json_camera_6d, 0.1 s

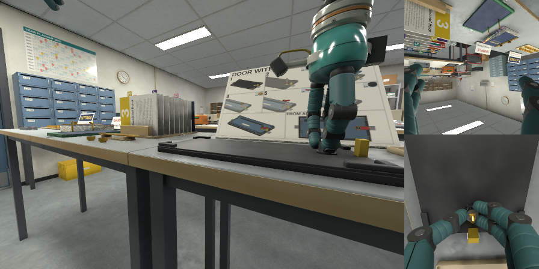R 186 8 214, 0 99 11, 46 -10 88, 7, tips 0 -13 145, 12 10 146, -12 11 147. L -403 -305 311, -9 41 91, -100 -7 -7, 126, tips 0 75 145, 12 -74 147, -12 -74 147. Base. Camera 61, 0 -100 -9
{"right": {"position": [0.186, 0.008, 0.214], "rotation": [-0.889, -0.053, 0.455, 0.458, -0.096, 0.883], "gripper": 0.007, "thumb": [0.000, -0.013, 0.145], "index": [0.012, 0.010, 0.146], "middle": [-0.012, 0.011, 0.147]}, "left": {"position": [-0.403, -0.305, 0.311], "rotation": [-0.039, 0.908, -0.417, -0.995, -0.073, -0.066], "gripper": 0.126, "thumb": [0.000, 0.075, 0.145], "index": [0.012, -0.074, 0.147], "middle": [-0.012, -0.074, 0.147]}, "base": [0.000, 0.000, 0.000]}

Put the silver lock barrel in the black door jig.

{"right": {"position": [0.188, 0.009, 0.213], "rotation": [-0.889, -0.053, 0.455, 0.458, -0.096, 0.884], "gripper": 0.000, "thumb": [0.000, -0.002, 0.140], "index": [0.012, 0.002, 0.143], "middle": [-0.012, 0.001, 0.143]}, "left": {"position": [-0.403, -0.305, 0.311], "rotation": [-0.039, 0.908, -0.417, -0.995, -0.073, -0.066], "gripper": 0.126, "thumb": [0.000, 0.075, 0.145], "index": [0.012, -0.074, 0.147], "middle": [-0.012, -0.074, 0.147]}, "base": [0.000, 0.000, 0.000]}
